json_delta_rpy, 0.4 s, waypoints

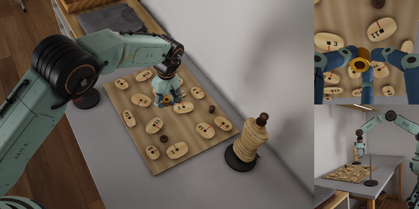R 619 34 163, 2 -1 -100, -64 76 -1, 23, tips 0 -22 147, 13 8 144, -18 12 146. Base. Camera 162 -385 961, 43 43 -80, 73 -68 2

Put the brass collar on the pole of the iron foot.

{"arm": {"position": {"x": -43.2, "y": 80.7, "z": 50.9}, "rotation": {"roll": 0.1, "pitch": 0.3, "yaw": 0.0}, "grip": 0.06, "thumb": {"thumb_x": 0.0, "thumb_y": 5.8, "thumb_z": -2.0}, "index": {"index_x": -0.8, "index_y": -0.4, "index_z": -0.5}, "middle": {"middle_x": 5.1, "middle_y": -6.3, "middle_z": -2.8}}, "base": {"forward": -0.2, "left": 0.0, "turn_left": 0.0}}
